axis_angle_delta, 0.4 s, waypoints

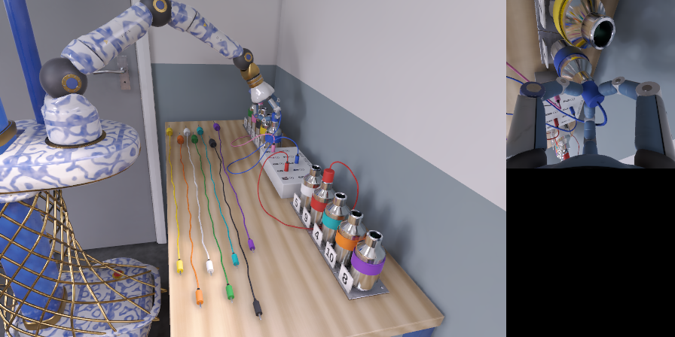R 726 152 153, 51 -14 -85, 80 -27 53, 26, tips 0 -21 131, 19 10 132, -18 9 132. Base. Camera 320 -973 559, 25 85 -47, 97 -25 6

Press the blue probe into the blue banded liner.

position: 0.3 -0.1 -0.2; rotation: -0.05 -0.98 -0.18 0.5; gripper: 4.6; thumb: 0.0 -1.0 0.2; index: 0.8 0.5 0.1; middle: -0.9 0.7 0.1
base: 0.0 0.0 0.0
